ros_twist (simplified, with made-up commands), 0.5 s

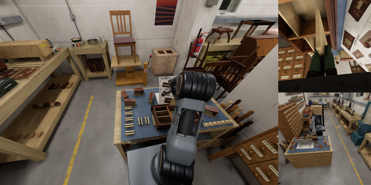R 463 -260 985, -3 -38 -92, 100 -6 0, 5. Base. Head -11 45. Camera 20 151 1562, 70 -14 -70, -19 -98 0

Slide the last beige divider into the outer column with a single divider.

twist: {linear: {x: -0.054, y: -0.187, z: -0.023}, angular: {x: 0.00, y: 0.00, z: 0.00}}
gripper: {position: 0.000}
cmd_vel: {linear: {x: 0.000, y: 0.000}, angular: {z: 0.000}}
head: {pan: 0.00, tilt: 0.00}
